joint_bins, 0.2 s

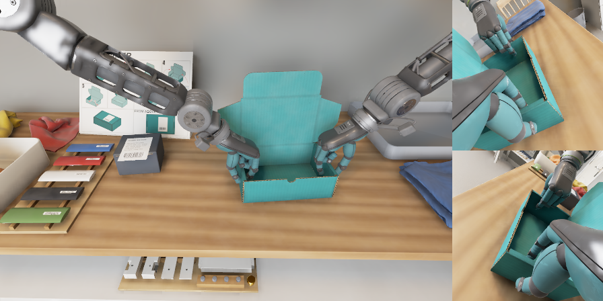R joints -30 58 -70 108 -38 -11 27, -64 -161 55, -1 1 -100, 11 99 1, 13, tips 15 27 125, 15 66 125, 6 43 77, -10 40 66. L joints -22 45 -79 105 -25 -22 14, -62 64 44, 0 0 -100, -10 99 0, 0, tips 14 -36 124, 17 -54 123, 7 -46 60, -10 -43 55. Torso joints 591. Base. Camera -566 145 471, 83 -6 -55, -8 -100 -1

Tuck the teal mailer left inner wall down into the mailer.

111 132 146 133 116 139 135 38 128 128 128 128 128 128 128 127 128 128 128 128 128 127 128 126 128 129 128 0 128 128 128 128 128 128 128 128 128 128 128 128 128 128 128 128
